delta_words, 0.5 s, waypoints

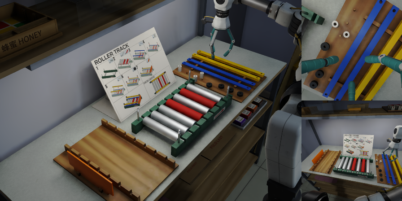R 326 847 1485, 0 100 0, 64 0 77, 61, tips 0 -37 199, 32 19 200, -32 18 200. Base. Camera 1815, -1 61 79, 100 1 0

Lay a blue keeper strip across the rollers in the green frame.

R down 90 near 3 close 1t500499501i500500500m500500500 B500500500
